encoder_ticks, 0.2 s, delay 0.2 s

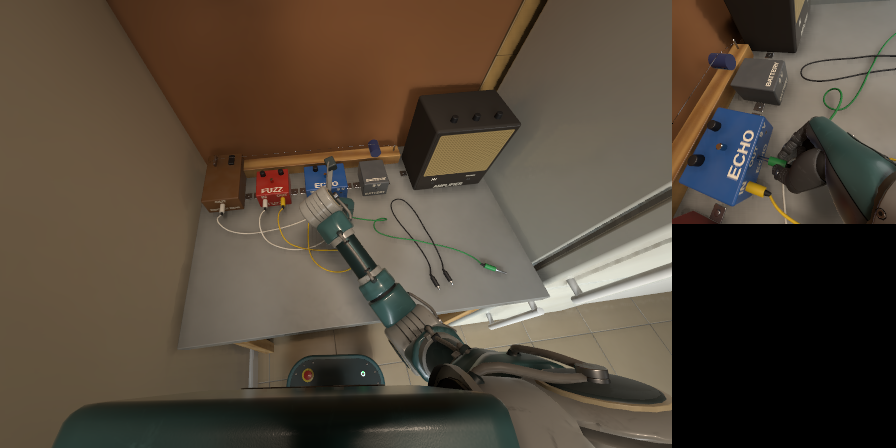R joints 17 1 -35 94 -18 -88 136, 566 5 44, 57 40 -71, 11 -90 -42, 1, tips 16 35 124, 16 58 125, 7 45 63, -10 43 56, -22 41 51. Torso joints 723. Base. Head -1 59. Camera 120 -3 669, 51 -1 -86, -2 -100 0
2245,2056,1654,3112,1839,1045,3593,1,16,35,124,16,58,125,7,45,63,-10,43,56,-22,41,51,723,0,0,2048,2034,2719

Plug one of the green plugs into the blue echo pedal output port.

2263,2048,1660,3087,1842,1052,3589,0,18,55,117,19,38,117,7,45,63,-10,43,56,-22,41,51,723,0,0,2048,2033,2719
